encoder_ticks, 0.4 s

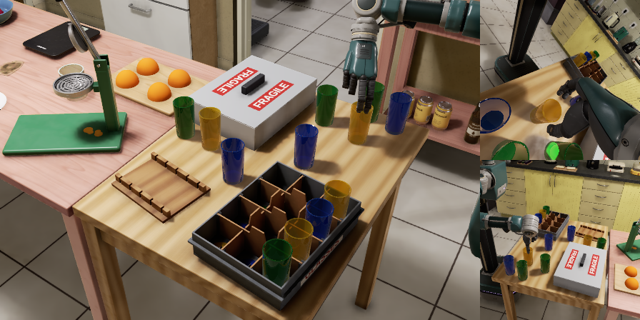R joints 72 78 -74 87 122 -96 -100, 420 -377 125, 0 0 -100, -35 94 0, 66, tips 15 6 124, 24 87 126, 7 87 125, -10 40 66, -21 39 60. Torso joints 631. Camera 130 726 832, 39 -67 -63, -87 -50 0
2872,2932,1211,3034,3442,953,907,66,15,6,124,24,87,126,7,87,125,-10,40,66,-21,39,60,631

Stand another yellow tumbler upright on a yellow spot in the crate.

2834,2933,1200,3033,3434,998,880,66,15,7,124,24,87,126,7,87,125,-10,40,66,-21,39,59,632
